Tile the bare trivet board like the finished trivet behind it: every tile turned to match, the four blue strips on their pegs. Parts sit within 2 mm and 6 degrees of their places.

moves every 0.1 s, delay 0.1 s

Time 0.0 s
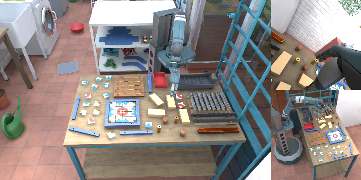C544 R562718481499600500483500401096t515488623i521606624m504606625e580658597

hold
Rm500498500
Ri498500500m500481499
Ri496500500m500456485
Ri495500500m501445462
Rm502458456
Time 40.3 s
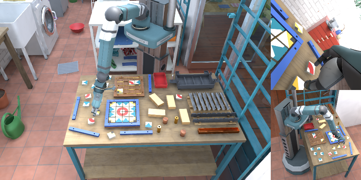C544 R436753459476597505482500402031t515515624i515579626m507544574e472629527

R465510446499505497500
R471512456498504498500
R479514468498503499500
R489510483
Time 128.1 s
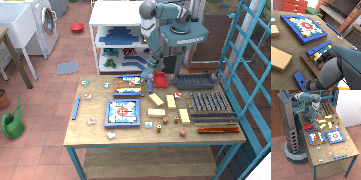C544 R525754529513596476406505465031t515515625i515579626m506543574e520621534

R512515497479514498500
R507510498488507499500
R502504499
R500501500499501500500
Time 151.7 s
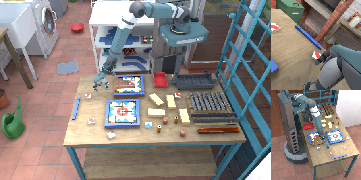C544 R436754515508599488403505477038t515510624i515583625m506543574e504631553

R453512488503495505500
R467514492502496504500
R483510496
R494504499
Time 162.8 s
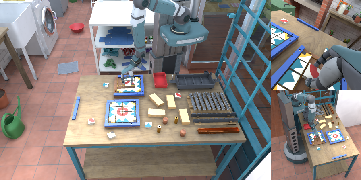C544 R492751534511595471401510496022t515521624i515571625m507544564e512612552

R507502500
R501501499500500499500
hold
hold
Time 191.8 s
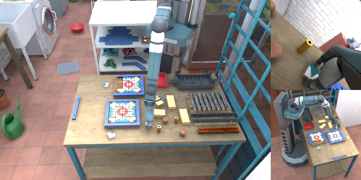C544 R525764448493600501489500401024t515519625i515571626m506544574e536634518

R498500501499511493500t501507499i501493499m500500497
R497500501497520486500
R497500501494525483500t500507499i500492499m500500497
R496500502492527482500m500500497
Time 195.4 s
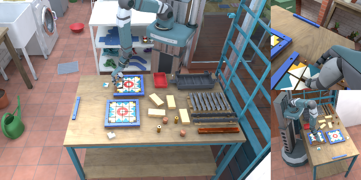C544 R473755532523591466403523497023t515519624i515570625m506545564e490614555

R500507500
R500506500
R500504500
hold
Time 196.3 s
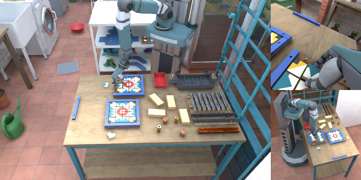C544 R473759532523591466403523497024t515519625i515571626m506545564e489617554

R500499499t500496500i500504500
R499489492499499500500t500490500i500512500m500499502
R499480481499497501500i500512500m500499505
R498482463497494502500t500495500i500508500m500500506
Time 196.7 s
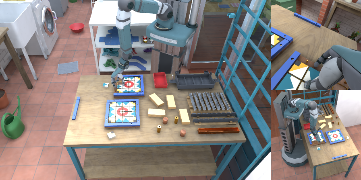C544 R472754528523591466403523495036t515511625i515581626m506544567e491613553

R497489447496492503500m500500506
R496494439495491504500m500500505
R496496437495492504500
R496498438494493503500
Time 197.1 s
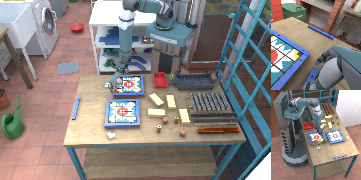C544 R471751504523590463403517482039t515510625i515584626m506544573e498614545

R496500437494493503500m500500501
R497502437494494503500
R496502438494494503500
R496502439493495503500
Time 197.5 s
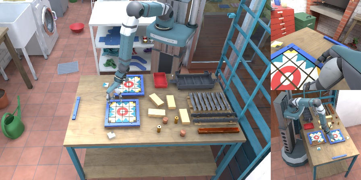C544 R470751481523588459404512473039t515510625i515584626m506544574e502619538

R496503438493496503500
R496505438493496503500
R495507438494496502500
R495509440494497502500
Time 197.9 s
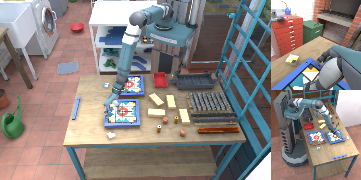C544 R468753451523585452406505465039t515510625i515584626m506544574e508635529

R495510443493497502500
R496512455494498502500
R497513468496499501500
R497509484
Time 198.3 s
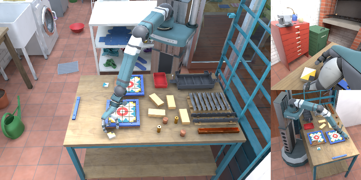C544 R467758431523582447408501462039t515510625i515584626m506544574e511654526

R498504495
R499500500499500501500
hold
hold
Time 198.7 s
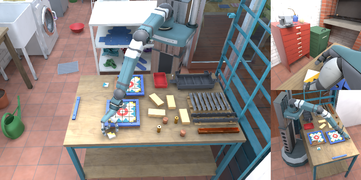C544 R467759429522581446408500462039t515510625i515584626m506544574e511656526

hold
hold
R499506500t500504500i500496500
R499511500
R499512500i500496500
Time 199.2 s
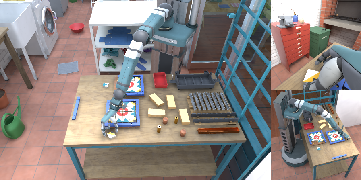C544 R466761429522581446408500462035t515512625i515581626m506544574e511659526

R499510500t500503500i500495500
R500507501t500503500i500495500
R500504501t500504500i500494500
R500502500t500504500i500494500
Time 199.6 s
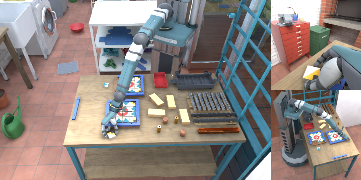C544 R466764430522581446408500462029t515516625i515575626m506544574e512662527

Rt500504500i500494500
Rt500505500i500494500
R501499500501499500500t500505500i500496500
R505499498508493504500t501504499i501495499
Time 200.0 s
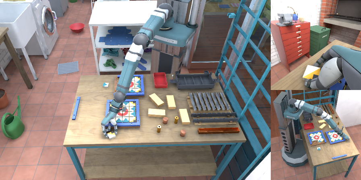C544 R466764430522581447408500461024t515519625i515571626m506544574e512663527

R510498495516484508500t501507499i501492498m500500497
R513498494519479511500
R514498494519476513500t500508498i501491498m500500497
R514499495517474514500m500500497
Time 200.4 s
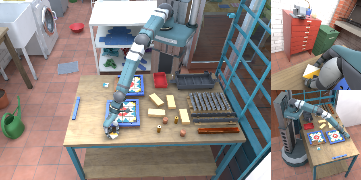C544 R471764429520595474422499437023t515519625i515570625m506544571e514664526

R513499496515473515500t500508499m500500497
R513500497513473515500
R512500496511473516500m500500497
R512500497509472517500
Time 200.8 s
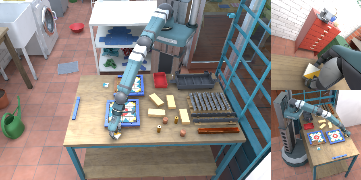C544 R476764428503600498453500412023t515519625i515570625m506544568e517667525

R512501498507472518500m500500497
R511500499505473519500
R510501500504473520500
R509501500502474521500
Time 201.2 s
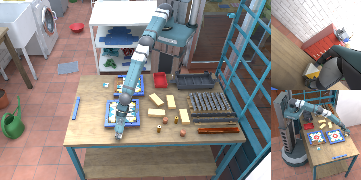C544 R479764427474597502492500400023t515519625i515570625m506544565e520663523

R508502502500475522500
R507502502497477523500
R506502502496481521500
R503502502498489513500
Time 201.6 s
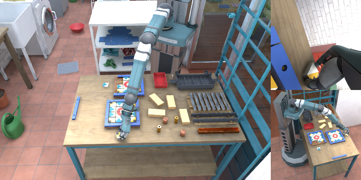C544 R481764428447583486525500403023t515519625i515570625m506544565e522657521

R500500501
hold
hold
R500500500
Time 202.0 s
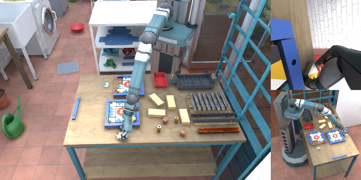C544 R481764428444581484528500404023t515519625i515570625m506544565e522657521

hold
Rt500506499i501494499m500501499
Rt500502500i500498500m500501500
R500501500t500499500i500501500m500499500
Rt500497500i500503500m500499501
R500499500499501499500t500495500i500505500
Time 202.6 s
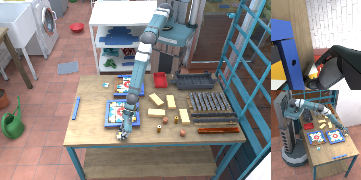C544 R481765428444581484528500404025t515518625i515571626m506544565e522657521

R499488500497505495500t500489500i500513500m500500504
R498479500495511490500t500493500i500511500m500500506
R497480500491519481500t500497500m500500506
R496487501488525474500i500502500m500500505
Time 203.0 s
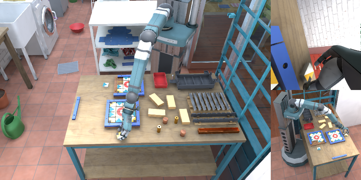C544 R481759428451586485517492402039t515509625i515583626m506543570e521651521

R495492501486528471500
R495494501485529471500
R495497502484529471500m500500501
R495500503484528471500
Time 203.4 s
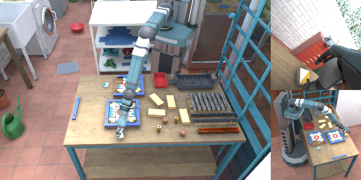C544 R480756428483597480469475408039t515510625i515584626m506543574e518648522

R496501503484528470500
R496502503484528470500
R496504504483527470500
R496506504483526471500
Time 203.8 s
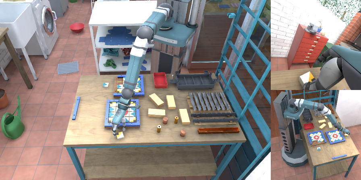C544 R480757428513590458426480435038t515510625i515584626m506543574e516650523

R497507503486522475500
R499508503489516481500
R499505502494509489500
hold
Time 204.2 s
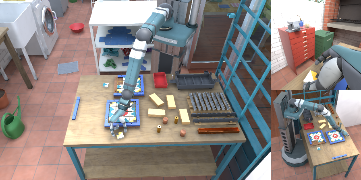C544 R480759429525574437408499462038t515510625i515584626m506543574e516653523

hold
R500500500
R500501500499501500500t500503500i500496500
R500506502493504498500
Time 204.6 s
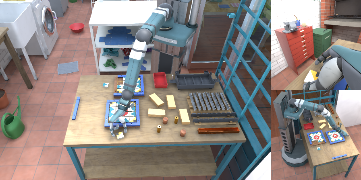C544 R479759429525573436407500463038t515510625i515583626m506543574e516654523

R500511503488506496500t500503500i500496500
R500513502490505497500t500503500i500495500
R500511501t500503500i500495500
R500507501t500504500i500494500
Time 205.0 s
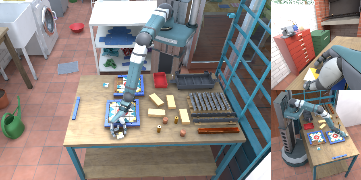C544 R479764429524563426405500469031t515514625i515577626m506543574e516661524

R500504500t500504500i500494500
Rt500504500i500494500
R500501500t500505500i500494500
Rt500505500i500493500
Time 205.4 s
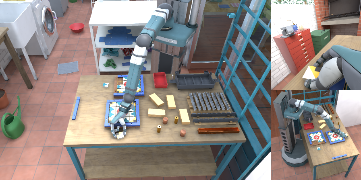C544 R479765429524563426405500469024t515518625i515571626m506543574e516662524

R500499500502499500500t500503499i500496499
R500498498510495504500t501507499i501493498m500500498
R500497497519489508500m500500497
R500497496524485510500t501509498i501492498m500500497
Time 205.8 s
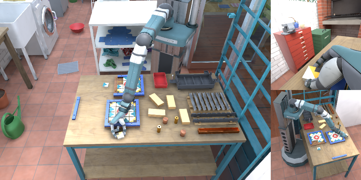C544 R479765429525571434407499464023t515518625i515569626m506543573e516661524

R500497495525481512500t500509499m500500497
R500497495523478513500
R501497496520477514500t499508499m500500497
R502499497518475515500
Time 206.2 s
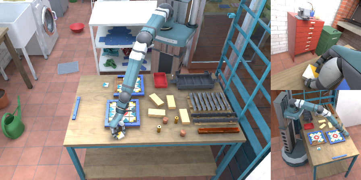C544 R479764428522594473423499436023t516519625i515569625m507543569e517658524

R502499497515474515500m500500497
R502500497512475515500
R502500498510477514500m500500497
R501500499506486509500
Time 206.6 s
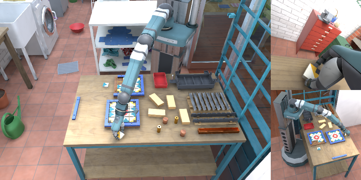C544 R480764428505600497451500413023t515519625i515569625m507543566e518663524

R500497500
R500486505500500500500
R499474513500502499500
R498470531500505497500
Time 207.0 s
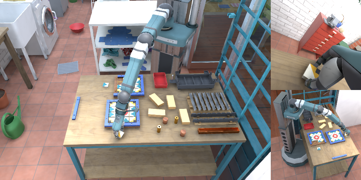C544 R480760429503600499455500411023t515519625i515569625m507543565e518659523

R497475548501508496500
R496481558501510495500
R496487561501511495500
R496491563501512495500
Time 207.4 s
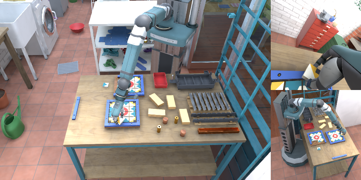C544 R478750453508600498443503418023t515519625i515569625m507543565e513628527

R496493564501512495500
R496495564501512495500
R495496563501513495500
R495498563501514495500
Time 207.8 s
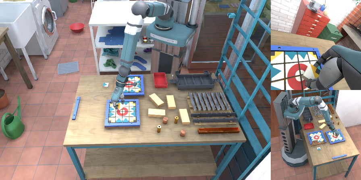C544 R477748479514599496429508430023t515519625i515569625m507543565e509614535

R495499564501514495500
R494500564501515495500
R494500564500516496500
R495502564500517496500
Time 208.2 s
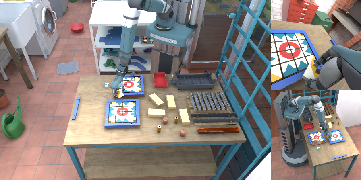C544 R475747502519598493418512444023t515519625i515569625m507543565e504609542

R495503564500518496500
R495504564500518495500
R495505564500519496500
R495507564500520496500
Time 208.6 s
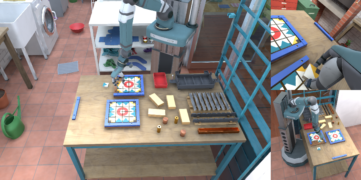C544 R474748531523596486406518471023t515519625i515569625m507543565e494606556

R495509562500520496500t502508499m500501500
R496512551500517497500
R497513537500513498500
R498510521500507499500
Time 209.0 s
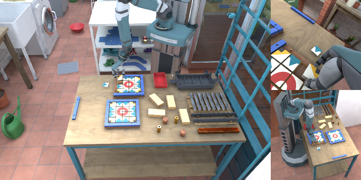C544 R472753552523595479403522494023t516519625i515569625m507544565e485609566

hold
hold
hold
hold
hold
